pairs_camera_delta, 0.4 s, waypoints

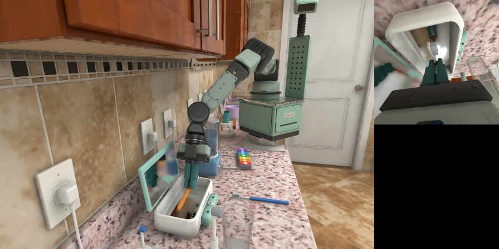R 10 184 657, -12 96 -23, 95 4 -31, 8. Camera 422, -4 -96 -26

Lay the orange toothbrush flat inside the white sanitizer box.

position x=+2 y=+38 z=+10 rotation rx=-0.1 ry=-0.1 rz=+0.1 grip=-8
